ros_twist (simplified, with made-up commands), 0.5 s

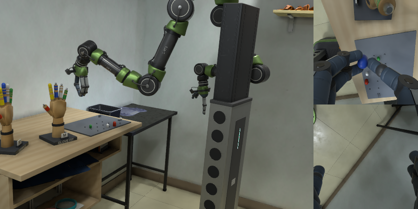R 208 -269 134, 33 -37 -87, 76 -43 48, 126, tips 0 -75 146, 12 74 147, -12 74 147. L 525 419 230, -3 -1 -100, 99 -15 -3, 5, tips 0 10 145, 12 -13 146, -12 -10 147. Base. Camera -730 1457 552, 58 -79 -22, -79 -60 7

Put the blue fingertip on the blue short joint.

right_twist: {linear: {x: 0.000, y: 0.001, z: 0.000}, angular: {x: 0.00, y: 0.00, z: 0.00}}
right_gripper: {position: 0.126}
right_thumb: {thumb_x: 0.000, thumb_y: 0.000, thumb_z: 0.000}
right_index: {index_x: 0.000, index_y: 0.000, index_z: 0.000}
right_middle: {middle_x: 0.000, middle_y: 0.000, middle_z: 0.000}
left_twist: {linear: {x: 0.041, y: 0.164, z: 0.150}, angular: {x: -0.02, y: 0.05, z: 0.03}}
left_gripper: {position: 0.000}
left_thumb: {thumb_x: 0.000, thumb_y: 0.000, thumb_z: 0.000}
left_index: {index_x: 0.000, index_y: 0.000, index_z: 0.000}
left_middle: {middle_x: 0.000, middle_y: 0.000, middle_z: 0.000}
cmd_vel: {linear: {x: 0.000, y: 0.000}, angular: {z: 0.000}}
